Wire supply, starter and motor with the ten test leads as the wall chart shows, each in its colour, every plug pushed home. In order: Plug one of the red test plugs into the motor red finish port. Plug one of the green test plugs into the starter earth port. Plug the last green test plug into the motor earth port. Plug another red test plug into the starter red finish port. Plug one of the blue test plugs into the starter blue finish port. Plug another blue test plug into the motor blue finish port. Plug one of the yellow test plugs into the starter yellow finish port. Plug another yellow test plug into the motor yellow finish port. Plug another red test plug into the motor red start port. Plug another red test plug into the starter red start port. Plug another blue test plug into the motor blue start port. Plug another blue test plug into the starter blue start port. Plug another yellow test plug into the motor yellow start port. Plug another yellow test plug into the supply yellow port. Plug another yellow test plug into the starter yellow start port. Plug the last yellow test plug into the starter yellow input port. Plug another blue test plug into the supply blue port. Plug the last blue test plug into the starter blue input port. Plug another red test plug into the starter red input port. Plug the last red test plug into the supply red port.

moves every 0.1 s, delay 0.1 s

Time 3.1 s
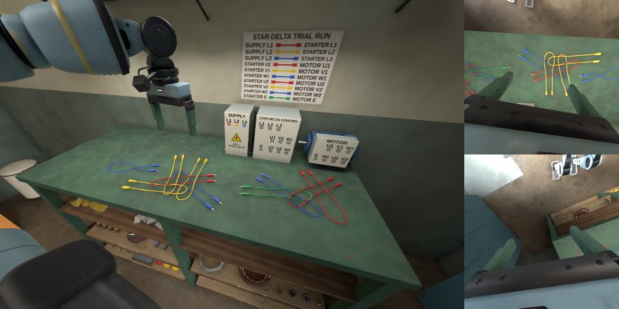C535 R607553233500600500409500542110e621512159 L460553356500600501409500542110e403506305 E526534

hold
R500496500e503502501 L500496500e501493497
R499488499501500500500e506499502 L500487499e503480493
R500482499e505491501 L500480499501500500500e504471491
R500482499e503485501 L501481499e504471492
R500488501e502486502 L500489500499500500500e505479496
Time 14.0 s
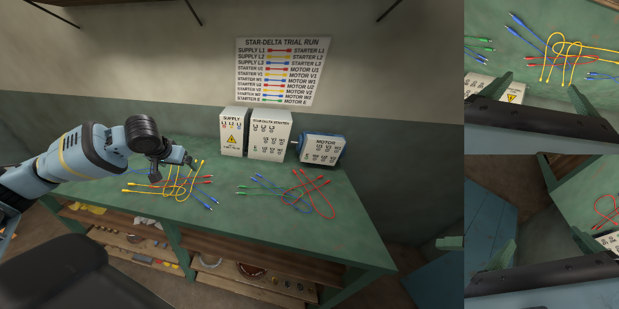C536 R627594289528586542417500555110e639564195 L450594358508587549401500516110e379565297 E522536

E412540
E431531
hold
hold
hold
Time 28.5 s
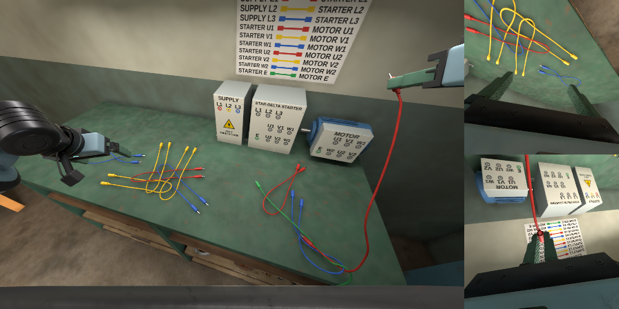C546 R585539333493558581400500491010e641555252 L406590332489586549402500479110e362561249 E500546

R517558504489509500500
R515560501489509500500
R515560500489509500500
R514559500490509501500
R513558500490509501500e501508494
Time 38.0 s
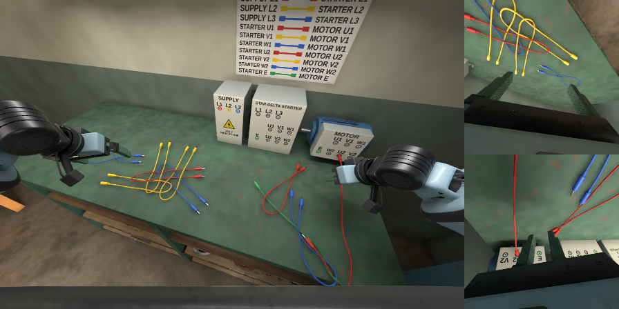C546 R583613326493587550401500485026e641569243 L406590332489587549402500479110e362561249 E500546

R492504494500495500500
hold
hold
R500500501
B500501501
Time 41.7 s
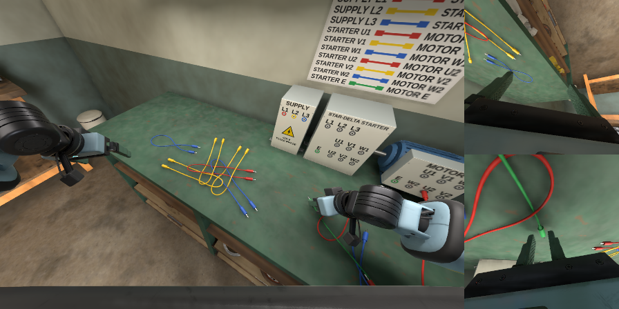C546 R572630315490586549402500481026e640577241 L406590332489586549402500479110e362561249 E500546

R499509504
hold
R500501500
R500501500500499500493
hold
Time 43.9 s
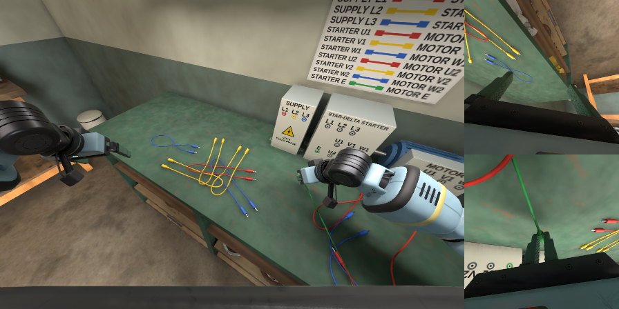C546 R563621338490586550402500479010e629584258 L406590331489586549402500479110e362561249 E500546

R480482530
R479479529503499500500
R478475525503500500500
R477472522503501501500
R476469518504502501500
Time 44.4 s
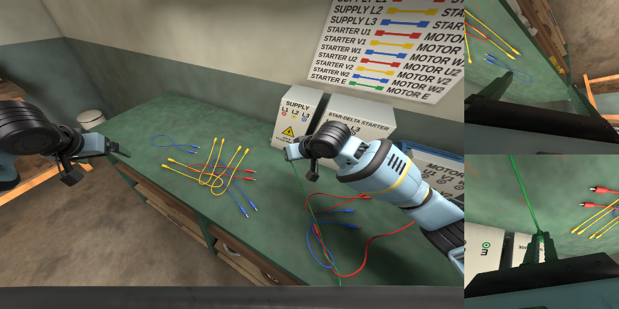C546 R551608354488584554402500479010e614584275 L406590331489586549402500479110e362561249 E500546

R476467514504503501500
R476465513504503501500e480487522
R476464512505503501500e479485522
R476464512505504501500e477485521
R477465511504504501500
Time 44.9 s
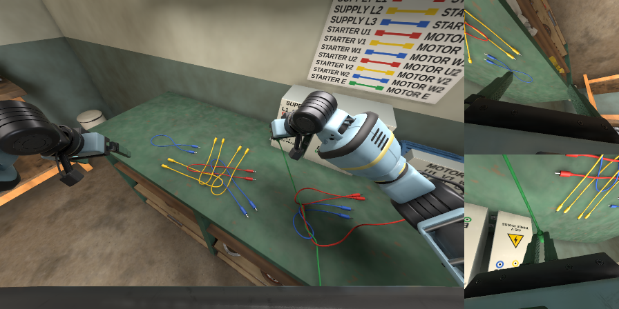C546 R538589361490579561401500485010e602577287 L406590331489587549402500479110e362561249 E500546

R477465510504503500500
R478465510504503500500
R480464509504504500500
R481464508503504501500
R481464508503504501500
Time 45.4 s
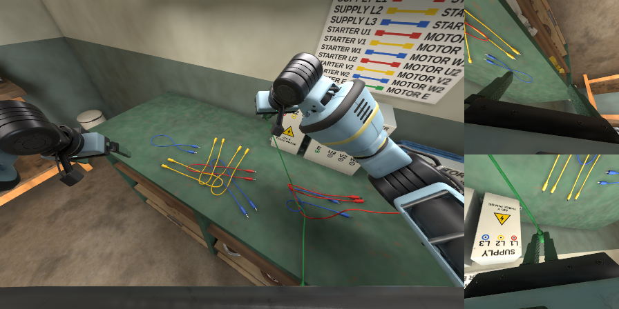C546 R526569366494575566400500491010e589567296 L406590331489586549402500479110e362561249 E500546

R482465508504504500500
R483468507504503500500
R486473505503503500500
R491480504
R494488502501501500500e494488502
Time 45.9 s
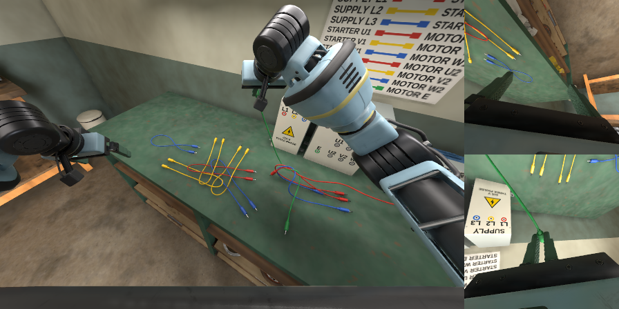C546 R518553369498571571400500497010e578557301 L406590331489586549402500479110e362561249 E500546

R497495501
hold
hold
hold
hold
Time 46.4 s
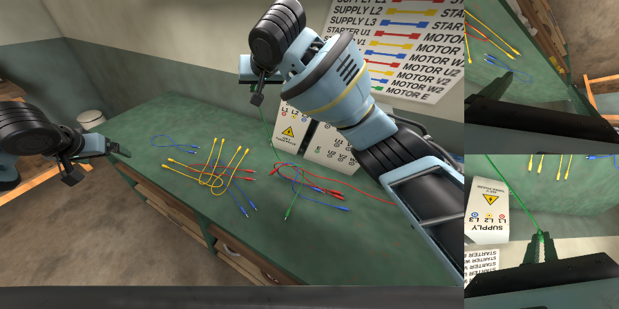C546 R517553369498571571400500498010e577556301 L406591332489587549402500479110e362561249 E500546

hold
hold
hold
hold
hold
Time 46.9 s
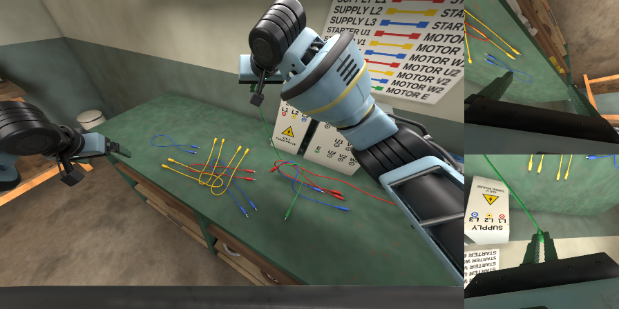C546 R517552369498570571400500498010e577556301 L406591332489586549402500479110e362561249 E500546

hold
hold
hold
hold
hold
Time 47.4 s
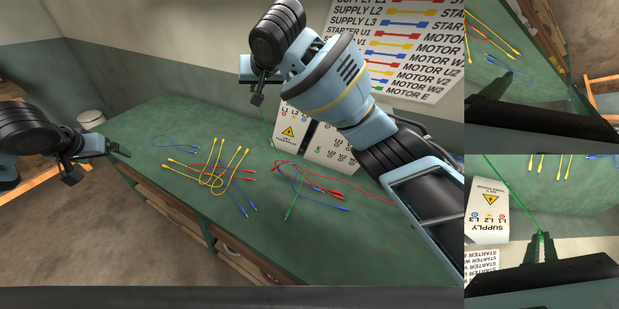C546 R517552369498570571400500498010e577556301 L406591332489586549402500479110e362561249 E500546

hold
hold
hold
hold
R500494499501499500500
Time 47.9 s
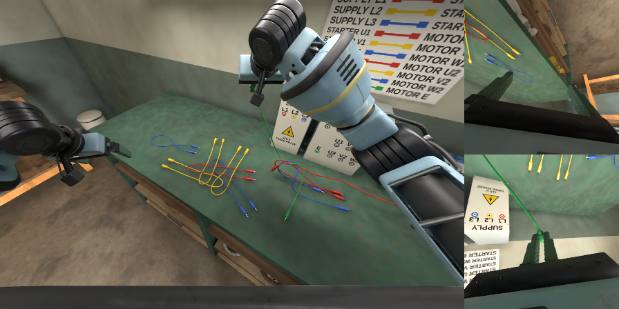C546 R517552369498570571400500498010e577556301 L406591332489586549402500479110e362561249 E500546

R499486497503498500500
R497475495505496501500
R496468494506495501500
R495464493507494500500
R495464493507494500500
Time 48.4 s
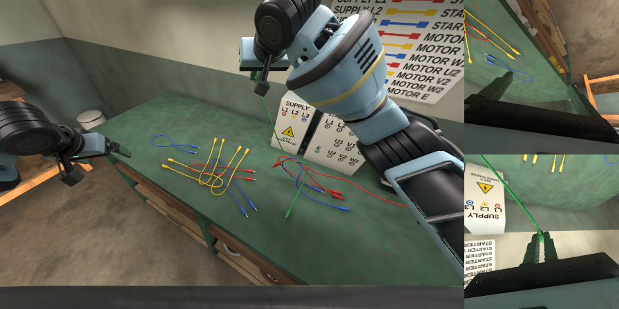C546 R516541367493565576400500491010e578552301 L406590332489586549402500479110e362561249 E500546

R495463492507494501500
R495463492507494502500
R495463493507494501500e504483499
R496464493507494501500
R496467493507495502500
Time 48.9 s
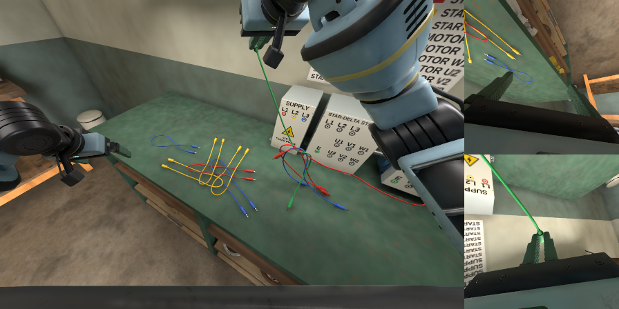C546 R513521363483554583402500480010e579544301 L406591332489587549402500479110e362561249 E500546

R496472494506495502500
R497480496504497501500
R498487498503498501500
hold
R500498500
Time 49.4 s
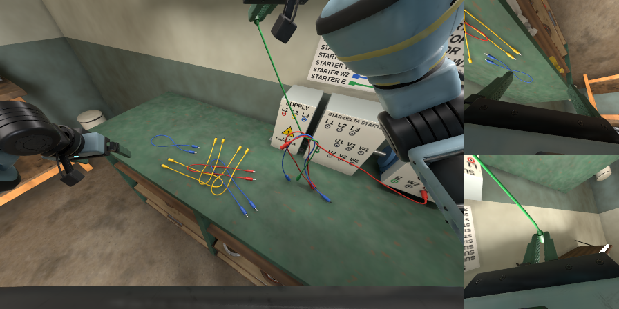C546 R512509360476546585404500474010e579539301 L406590332489586549402500479110e362561249 E500546

hold
R500500500
hold
hold
hold
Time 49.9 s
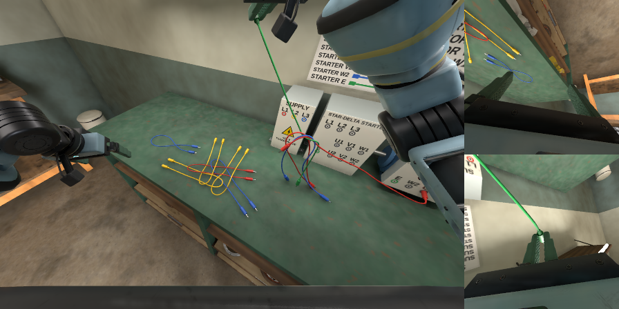C546 R512509360477546585404500474010e579539301 L406590332489586549402500479110e362561249 E500546

hold
hold
hold
hold
hold
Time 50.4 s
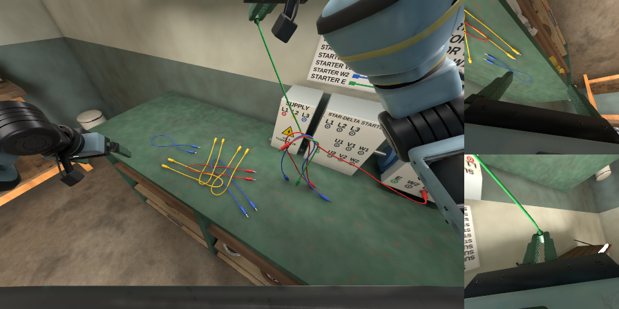C546 R512509360477546585404500474010e579539301 L406590332489586549402500479110e362561249 E500546

hold
hold
hold
hold
hold
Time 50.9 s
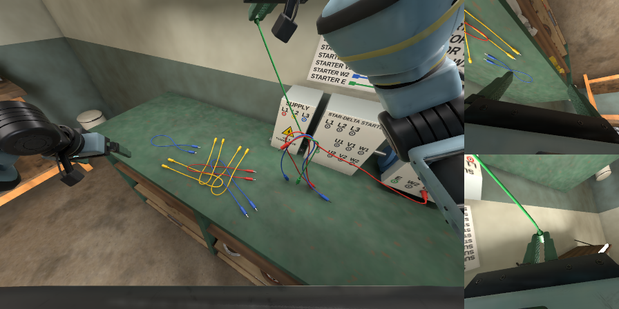C546 R512509360477546585404500474010e579539301 L406590332489586549402500479110e362561249 E500546

hold
hold
hold
hold
hold
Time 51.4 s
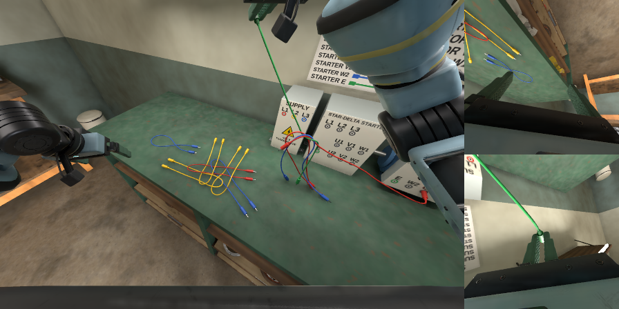C546 R512509360477546585404500474010e579539301 L406590332489586549402500479110e362561249 E500546

R500499500
R498496500
R495491501502499500500
R491484501504497501500
R488479501505496502500
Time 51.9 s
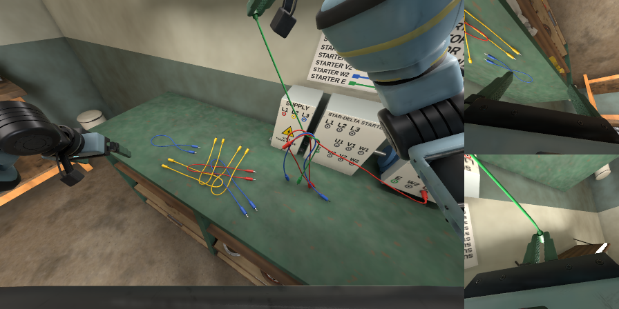C546 R511507361476545586404500473010e578538301 L406590332489586549402500479110e362561249 E500546

R487475501506496502500
R487475502506497502500
R487475502506497502500
R486475502506496502500
R487475502506496503500
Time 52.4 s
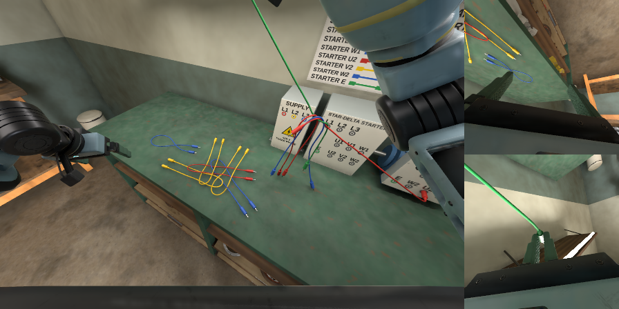C546 R504494361468535588406500466010e573532301 L406590332489586549402500479110e362561249 E500546

R487475501506496503500
R487476501506496502500
R487476502506496502500
R487476502505496503500
R487476502505497503500e492488497
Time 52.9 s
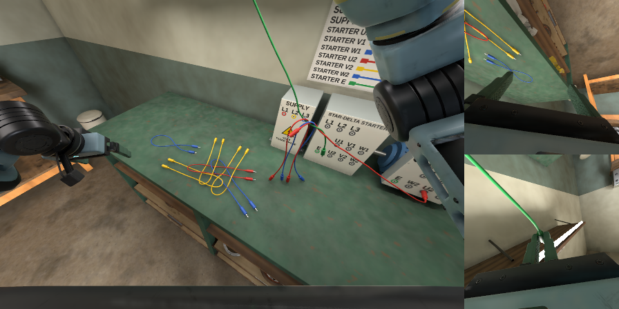C546 R496480362460524588409500458010e567526300 L406590332489586549402500479110e362561249 E500546

R487475501506497503500e491487497
R487476501506496503500e491490498
R488476501505496503500e491490496
R488478502505497503500e491489496
R490480502504497502500e492492496
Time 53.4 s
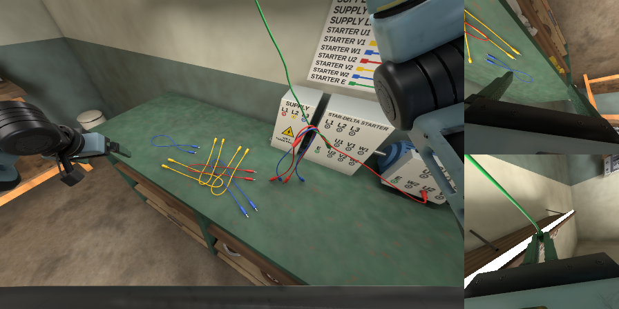C546 R490468363454514587412500453010e563521298 L406590332489587549402500479110e362561249 E500546

R491484501504497502500e491493498
R494488500
R497496501501499501500
R499498500
R500499500
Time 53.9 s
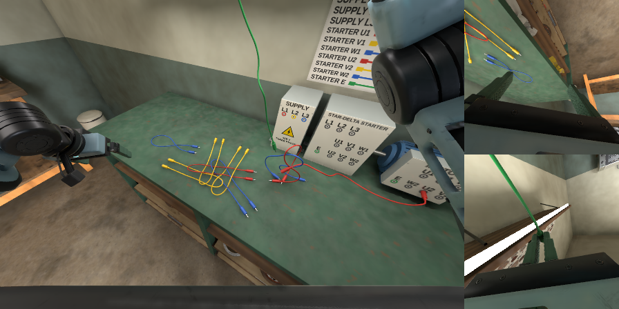C546 R486462363450509586413500450010e560517297 L406591332489587549402500479110e362561249 E500546

hold
hold
hold
hold
hold
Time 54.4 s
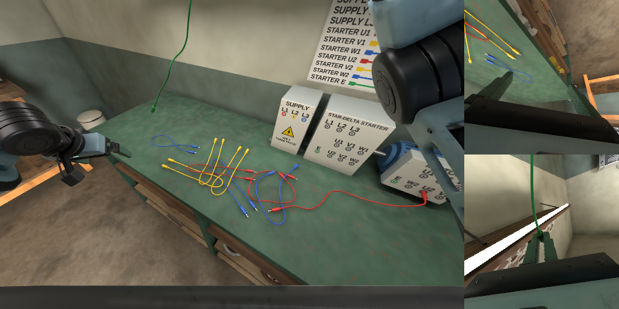C546 R486462363450509586413500450010e560517297 L406591332489586549402500479110e362561249 E500546

hold
hold
hold
hold
hold
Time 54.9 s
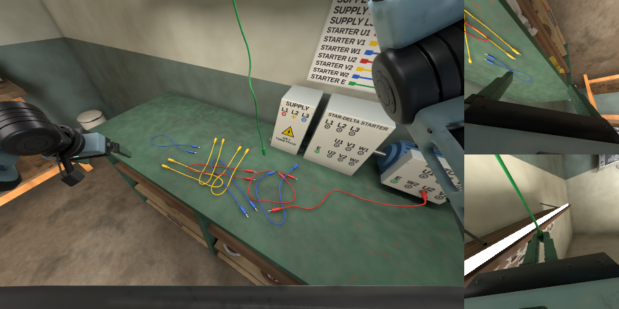C546 R486462363450509586413500450010e560517297 L406591332489586549402500479110e362561249 E500546

hold
hold
hold
hold
hold
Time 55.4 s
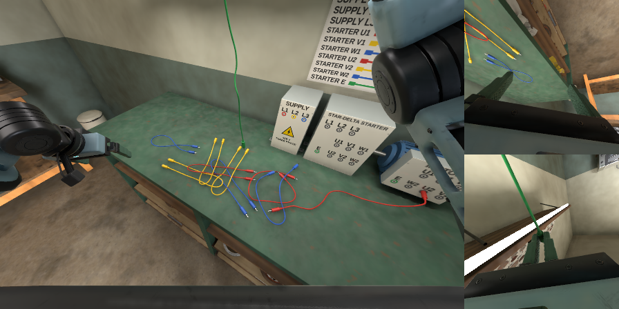C546 R486462363450509586413500450010e560517297 L406591332489586549402500479110e362561249 E500546

hold
hold
hold
hold
hold
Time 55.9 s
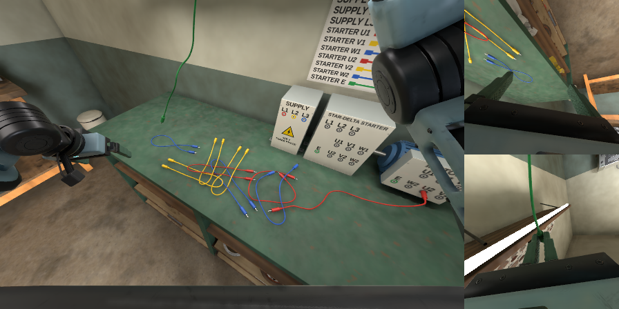C546 R486462364450509586413500450010e560517297 L406591332489586549402500479110e362561249 E500546

hold
hold
hold
hold
hold
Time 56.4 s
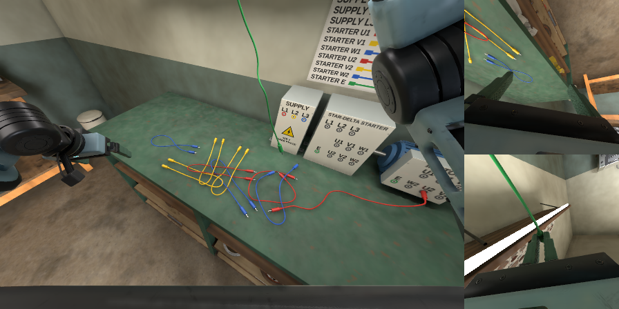C546 R486462364450509586413500450010e560517297 L406591332489586549402500479110e362561249 E500546

hold
hold
hold
hold
hold
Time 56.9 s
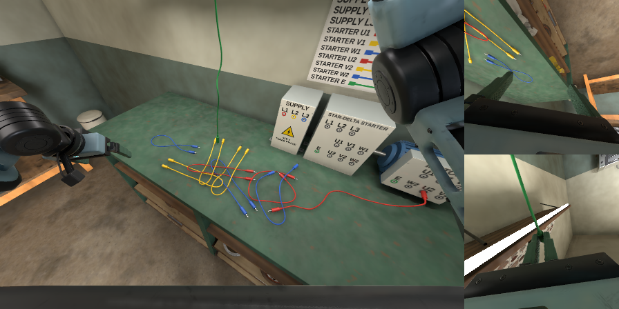C546 R486462363450509586413500450010e560517297 L406591332489586549402500479110e362561249 E500546

hold
hold
hold
hold
hold
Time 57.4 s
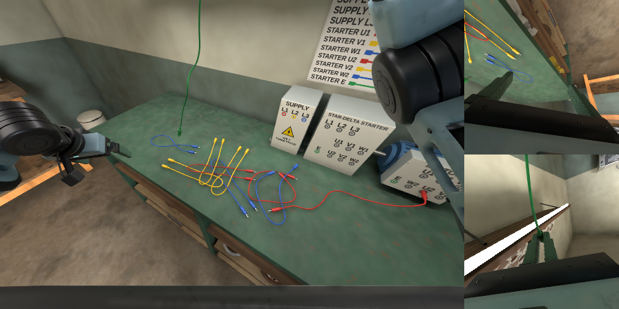C546 R486462364450509586413500450010e560517297 L406591332489586549402500479110e362561249 E500546

hold
hold
hold
hold
hold
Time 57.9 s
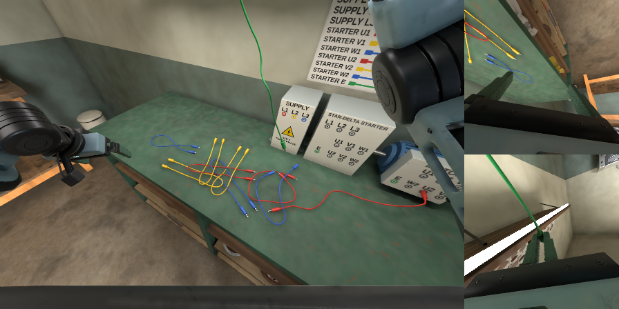C546 R486462363450509586413500450010e560517297 L406591332489586549402500479110e362561249 E500546

hold
hold
hold
hold
hold
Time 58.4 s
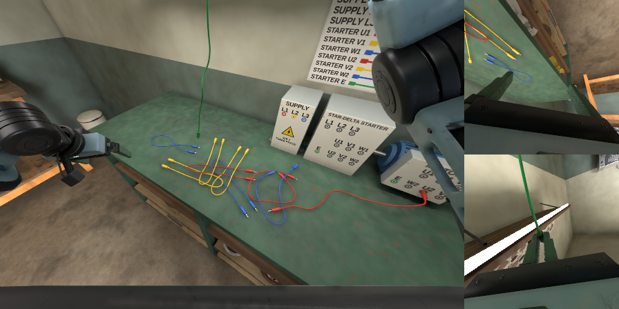C546 R486462363450509586413500450010e560517297 L406591332489586549402500479110e362561249 E500546

hold
hold
hold
hold
hold
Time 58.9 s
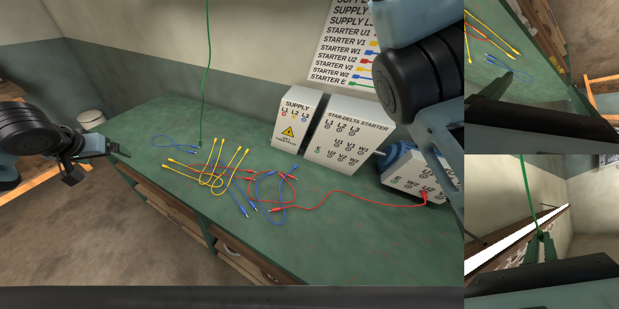C546 R486462364450509586413500450010e560517297 L406591332489586549402500479110e362561249 E500546

hold
hold
hold
hold
hold
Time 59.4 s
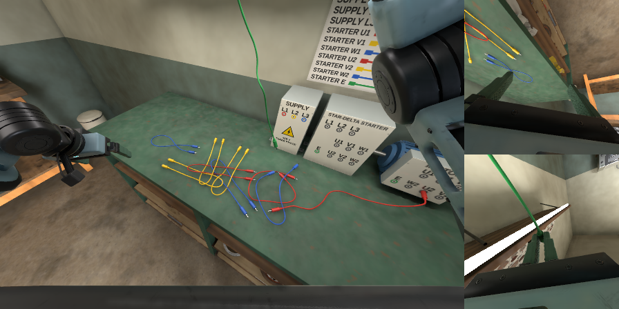C546 R486462363450509586413500450010e560517297 L406591332489586549402500479110e362561249 E500546

hold
hold
hold
hold
hold
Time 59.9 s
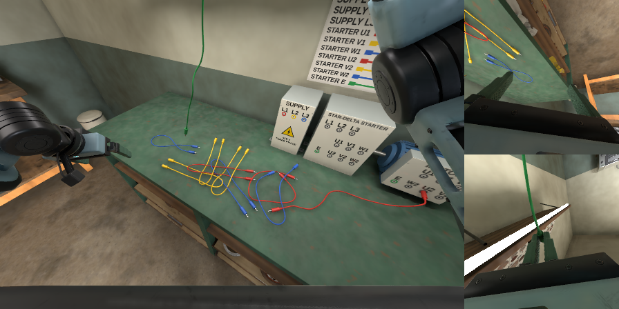C546 R486462363450509586413500450010e560517297 L406591332489586549402500479110e362561249 E500546

hold
hold
hold
hold
hold
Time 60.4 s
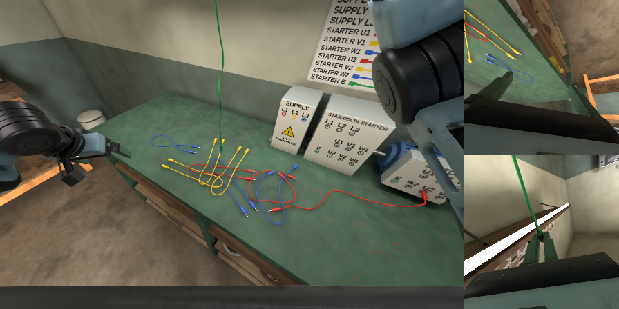C546 R486462364450509586413500450010e560517297 L406591332489586549402500479110e362561249 E500546

hold
hold
hold
hold
hold
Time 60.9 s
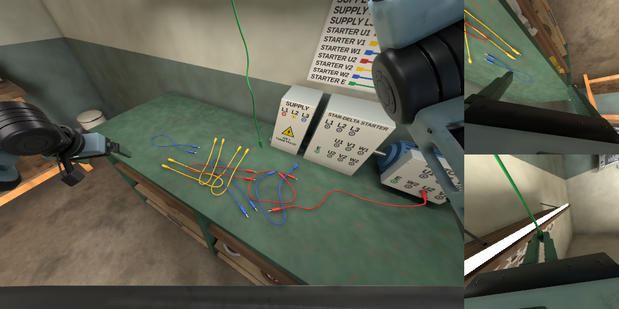C546 R486462363450509586413500450010e560517297 L406591332489586549402500479110e362561249 E500546

hold
hold
hold
hold
hold
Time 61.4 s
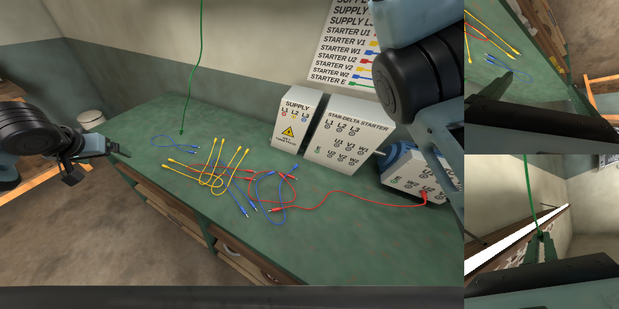C546 R486462363450509586413500450010e560517297 L406591332489586549402500479110e362561249 E500546

hold
hold
hold
hold
hold
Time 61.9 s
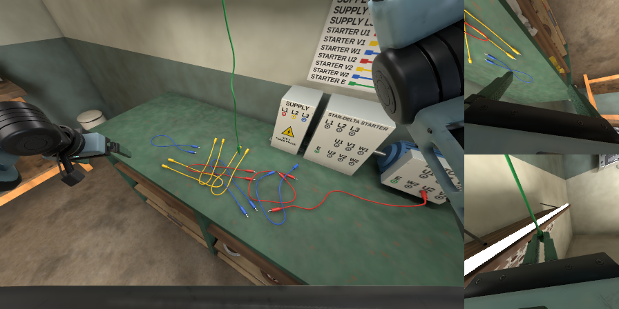C546 R486462363450509586413500450010e560517297 L406591332489586549402500479110e362561249 E500546

hold
hold
hold
hold
hold
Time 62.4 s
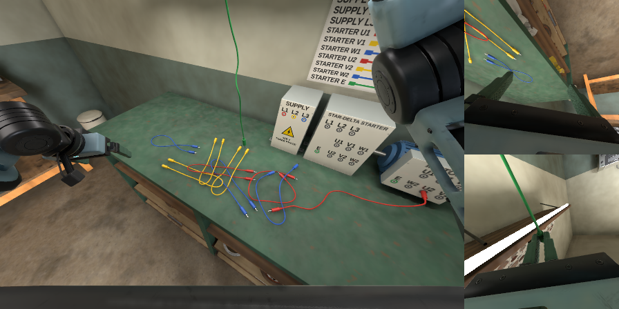C546 R486462363450509586413500450010e560517297 L406591332489586549402500479110e362561249 E500546

hold
hold
hold
hold
hold
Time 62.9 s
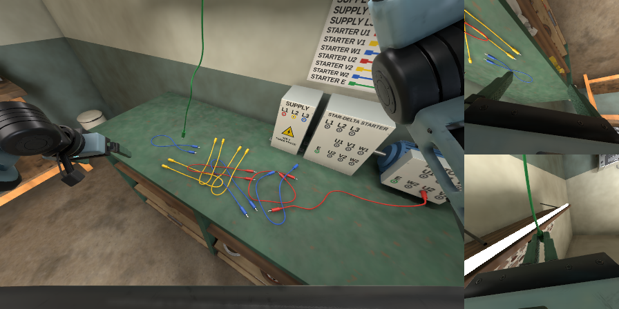C546 R486462363450509586413500450010e560517297 L406591332489586549402500479110e362561249 E500546

hold
hold
hold
hold
hold
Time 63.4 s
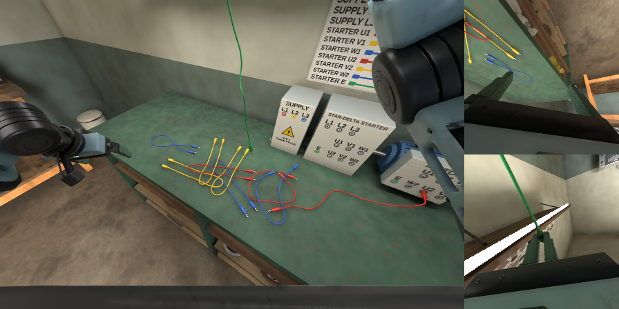C546 R486462363450509586413500450010e560517297 L406591332489586549402500479110e362561249 E500546

hold
hold
hold
hold
hold
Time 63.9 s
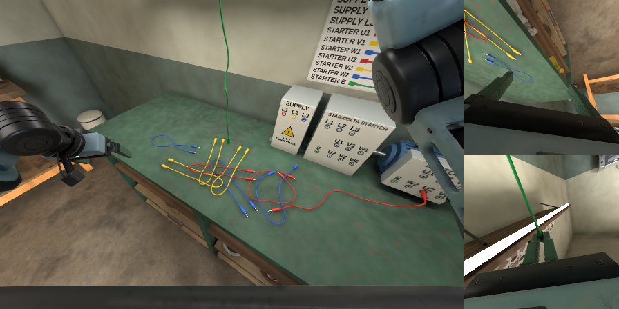C546 R486462363450509586413500450010e560517297 L406591332489586549402500479110e362561249 E500546

hold
hold
hold
hold
hold
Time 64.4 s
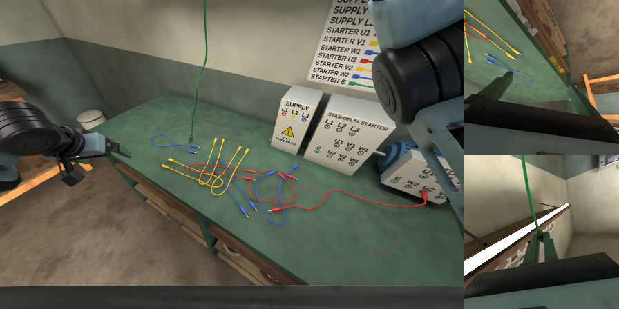C546 R486462363450509586413500450010e560517297 L406591332489586549402500479110e362561249 E500546

hold
hold
hold
hold
hold
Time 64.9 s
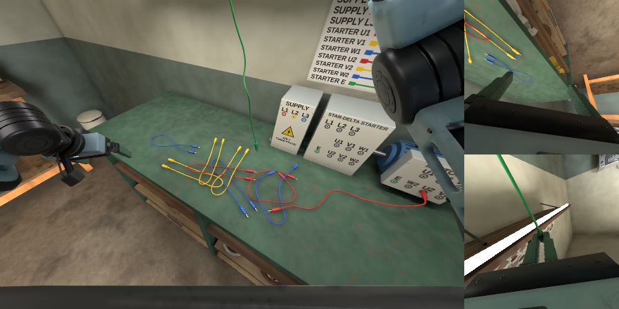C546 R486462363450509586413500450010e560517297 L406591332489586549402500479110e362561249 E500546

hold
hold
hold
hold
hold
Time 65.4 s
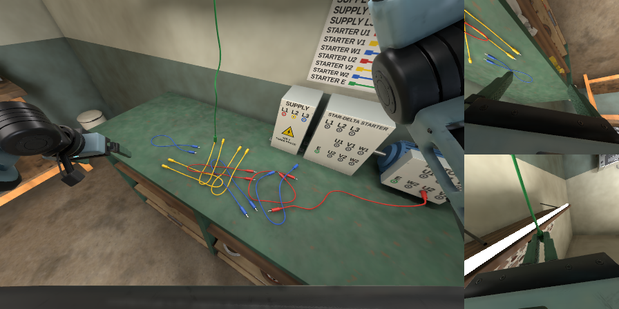C546 R486462363450509586413500450010e560517297 L406591332489586549402500479110e362561249 E500546

hold
R503500498
R508500494
R516500489
R523500485
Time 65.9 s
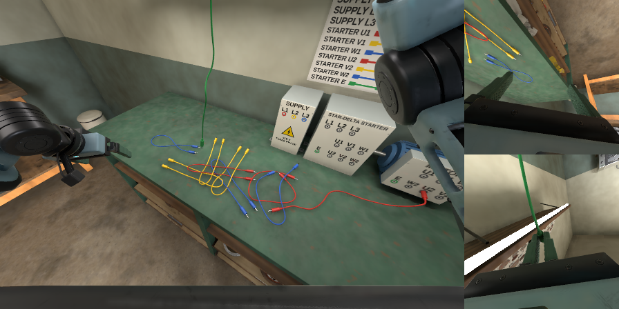C546 R490462361450509586413500450010e563519298 L406591332489586549402500479110e362561249 E500546

R530500479
R536500475
R539500473500500499500
R540500472
R540500472e534504495
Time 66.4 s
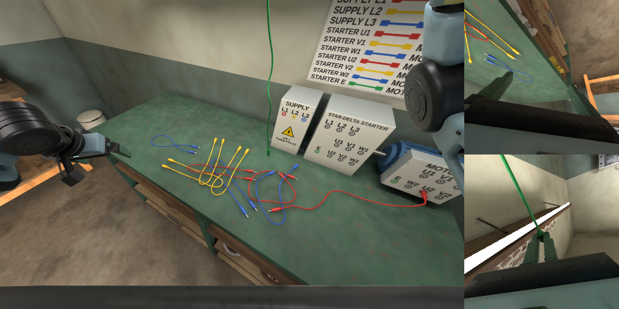C546 R509462348450508586413500450010e579523298 L406591332489586549402500479110e362561249 E500546

R540500472
R541499471
R540500471
R541500472
R540500472
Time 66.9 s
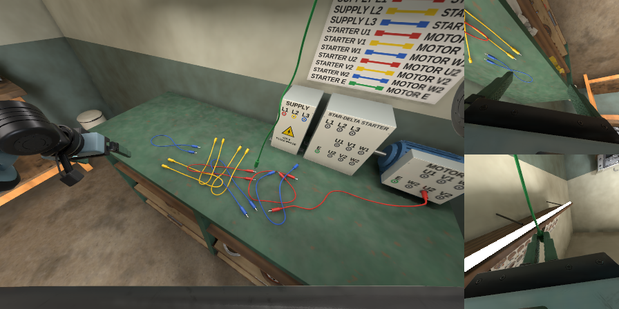C546 R532461332450508586413500450010e596525294 L406590332489586549402500479110e362561249 E500546

R540500472
R540500472
R538500474
R534500477500500499500
R527500480
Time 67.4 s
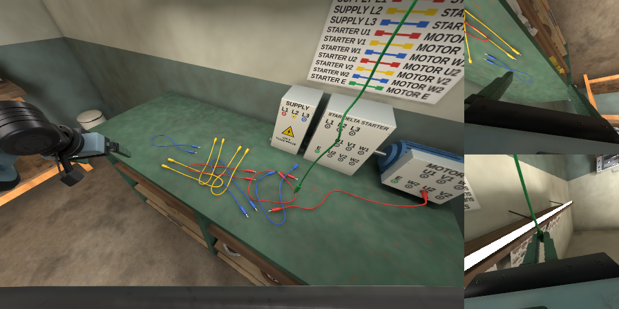C546 R553461318450509586414500450010e609527287 L406590332489586549402500479110e362561249 E500546

R521500485
R514500490
R509500494
hold
hold
